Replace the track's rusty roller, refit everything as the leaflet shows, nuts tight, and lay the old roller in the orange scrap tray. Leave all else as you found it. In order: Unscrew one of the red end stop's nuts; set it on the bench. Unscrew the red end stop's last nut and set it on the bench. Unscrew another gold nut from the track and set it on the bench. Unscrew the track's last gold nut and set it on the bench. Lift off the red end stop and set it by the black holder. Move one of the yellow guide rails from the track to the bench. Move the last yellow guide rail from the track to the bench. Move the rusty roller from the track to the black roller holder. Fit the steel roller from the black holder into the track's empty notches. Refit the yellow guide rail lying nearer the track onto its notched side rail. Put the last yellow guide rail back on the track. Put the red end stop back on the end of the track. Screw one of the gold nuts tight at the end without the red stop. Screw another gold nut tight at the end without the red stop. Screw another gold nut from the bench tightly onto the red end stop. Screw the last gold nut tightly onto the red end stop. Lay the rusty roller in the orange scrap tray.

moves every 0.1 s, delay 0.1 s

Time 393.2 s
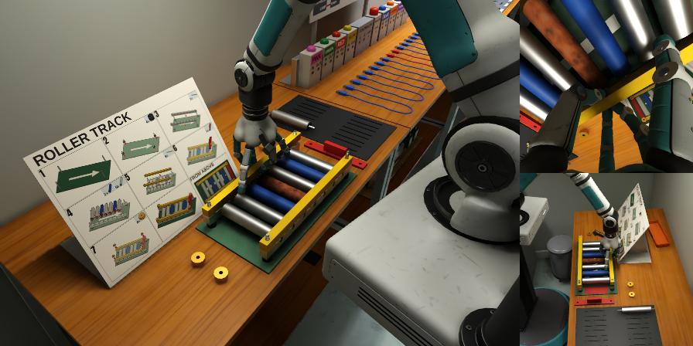C539 R497650443500600500421500561015t500484645i594469642m508513646r492513645l409471645e539507396

hold
R501497500
R502495500499500501500m487471477r513473478l501500500
R502493500
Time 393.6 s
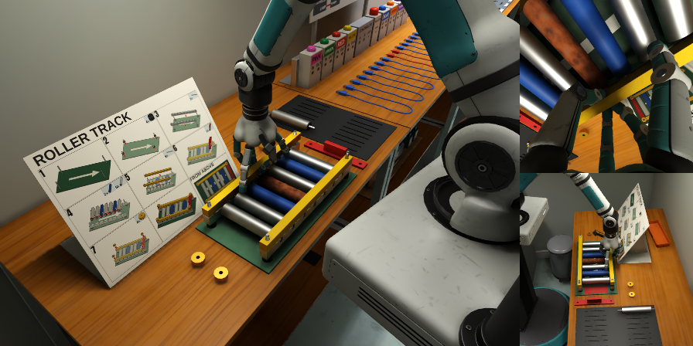C539 R497650443500600500421500561015t500484645i590471645m508513646r492513645l410471645e540507396

R502492500499500501500
R502494500
R502497501i499500500m487471477r512473479
hold
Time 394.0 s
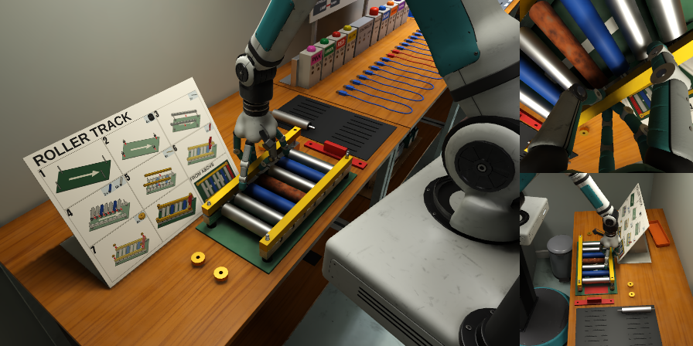C539 R497648443499600499421500561015t500484645i590471645m508513646r492513645l411471645e541506395

hold
hold
R502501500
R502504501m488471477r511473479
R502506501
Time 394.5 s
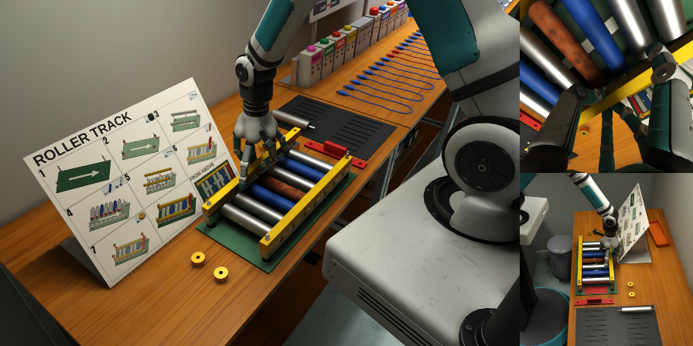C539 R497649443499600499421500561015t500484645i589471645m508513646r492513645l411471645e540507396

R502506501
hold
R502500500
Rm489471478r510473479
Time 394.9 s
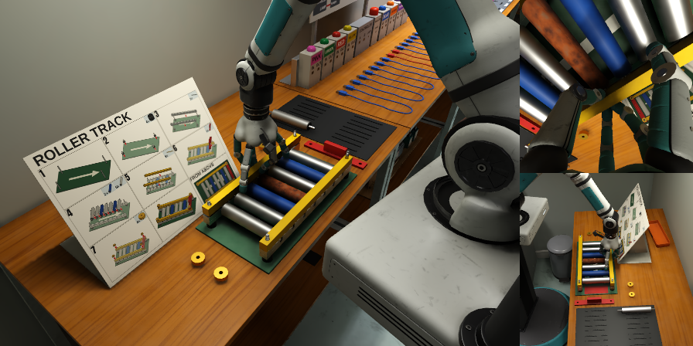C539 R497651443499600499421500561015t500484645i589471645m508513646r492513645l411471645e540508397

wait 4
Rr509473480
hold
hold
R501496500m490471479
R500494501
R500493501
R500493500
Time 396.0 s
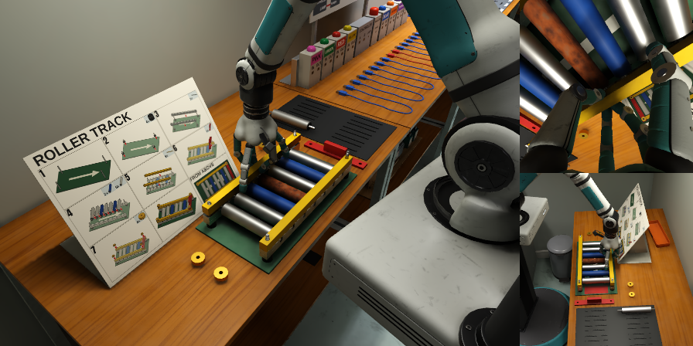C539 R497649443499600498421500561015t500484646i589471645m508513646r492513645l411471645e540507396

hold
hold
Rm491471479r508473481
hold
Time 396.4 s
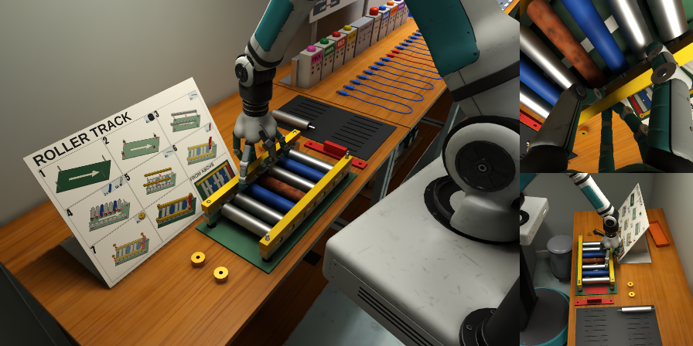C539 R497648443499600499421500561015t500483646i589471645m508512646r492512645l411471645e540507396

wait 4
R501495500499500501500
R501492500
R501490501499500501500t500533473m492470479r507473481
R501491500
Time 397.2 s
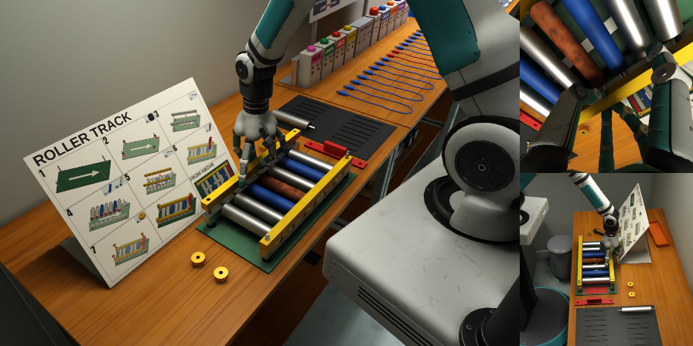C539 R497646443498600497421500561015t500483646i589471645m508512646r492512645l411471645e541506395

R501493500
hold
hold
R501499500
hold
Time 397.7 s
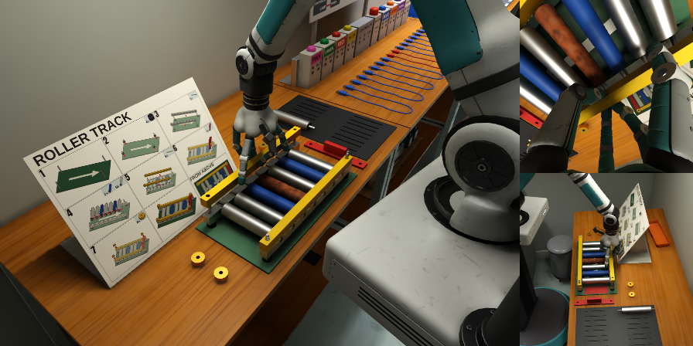C539 R497645443498600497421500561015t500483646i589471645m508512646r491512645l411471645e542505395

R501496500m493471480r506473482
R501493500
R501490500
R502489500
R502490500
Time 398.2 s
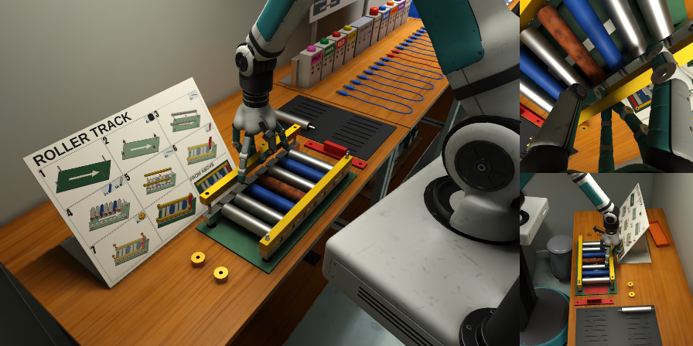C539 R497642443498600497421500561015t500483646i589471645m508512646r491512645l411471645e543503393

R502491499
hold
R501497500
hold
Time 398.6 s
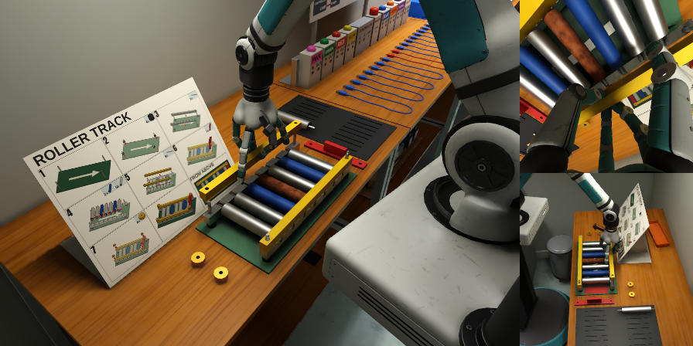C539 R497639443498600497421500561015t500483646i589471645m508512646r491512645l411471645e544502392

R501499500
Rt500534473m494470480
hold
R501495499
R501490498
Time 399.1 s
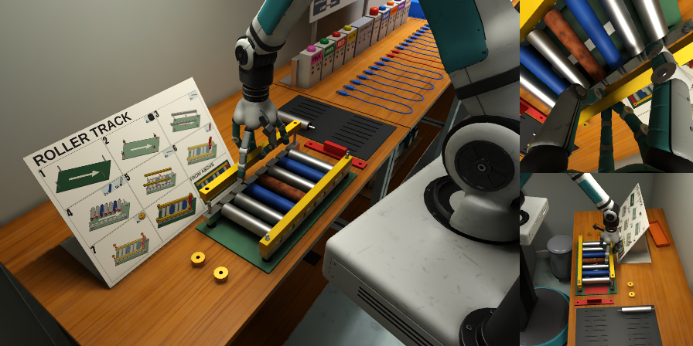C539 R497639443498600497421500561015t500483646i589471645m508512646r491512645l411471645e544502392

R498486490500502500500
R493486476500505500500r505473483
R488490463499508500500
R485495454499510500500
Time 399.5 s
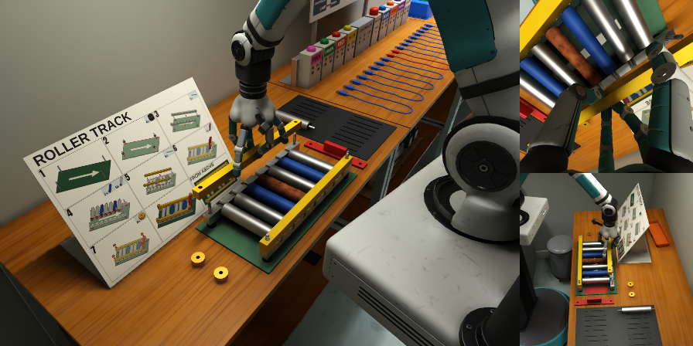C539 R494634434498600497425500567015t500483646i589471645m508512646r491512645l411471645e545498385

R484498451500510500500
R484499450500510500500m495470481
R484498450499511500500
R484499450499511500500
